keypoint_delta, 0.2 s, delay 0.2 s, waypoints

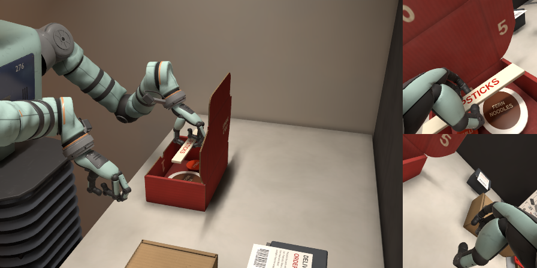R -193 546 803, 0 100 0, 90 1 -44, 24, tips 13 14 91, 14 64 91, 5 36 62. L -32 557 1058, -8 96 -25, -96 0 28, 12, tips 14 -21 91, 15 -55 92, 5 -37 56. Base. Camera 1467, 0 44 90, 100 0 0

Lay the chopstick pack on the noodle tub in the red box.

R500500500496500503504500499t500500500i500500500m500500500 L501535499505501500496501502t500498499i501505498m500500500 B500500500
